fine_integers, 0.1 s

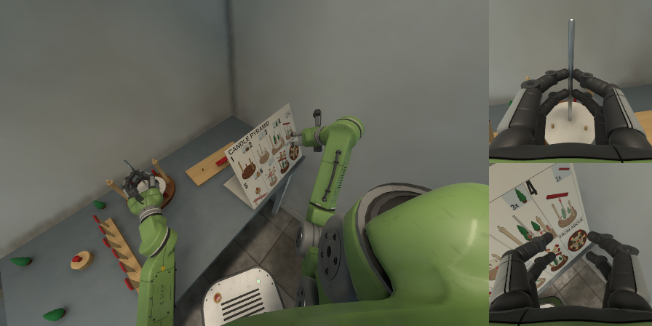R 516 -412 215, 70 -13 -71, -18 -98 0, 51, tips 18 -34 147, 18 34 147, -18 34 147, -18 -34 147. L 525 228 205, 96 27 1, 27 -96 0, 2, tips 18 9 146, 18 -9 146, -18 -9 146, -18 9 146. Base. Camera 103 -24 680, 60 -20 -77, -31 -95 0
51628,-41185,21491,28262,-2482,11742,5148,1843,-3373,14653,1842,3376,14681,-1842,3376,14680,-1842,-3374,14680,52520,22835,20538,-20645,-2861,-20832,241,1841,904,14609,1842,-937,14638,-1842,-909,14624,-1842,949,14615,0,0,0

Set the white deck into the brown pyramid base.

51656,-41195,21472,28250,-2476,11743,5166,1843,-3352,14660,1842,3409,14685,-1842,3409,14685,-1842,-3406,14685,55716,25702,18502,-20360,-3403,-20412,0,1841,5,14205,1842,441,14015,-1842,385,14073,-1842,-335,14073,6,-8,-1
